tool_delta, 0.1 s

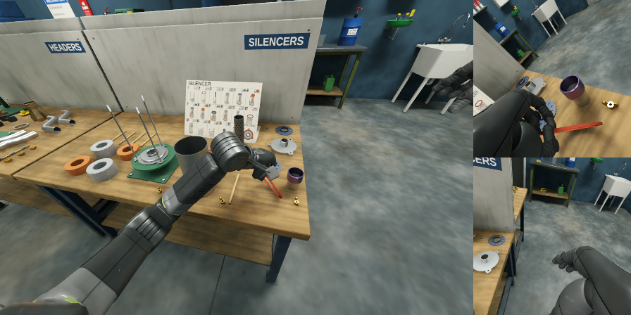R 420 135 332, -35 91 23, 55 0 84, 96, tips 15 -12 123, 21 106 124, 4 106 125, -13 107 122, -28 104 102. L 79 403 378, 13 99 9, -66 15 -73, 0, tips 18 -45 98, 20 -54 110, 6 -45 63, -10 -43 57, -21 -39 54. Base. Head 14 30. Camera 506, -3 64 77, 100 4 0

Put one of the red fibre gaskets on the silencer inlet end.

R500500500 L494516509500500500500t501500502i500508493m500500501r500501500l500499500 B500500500
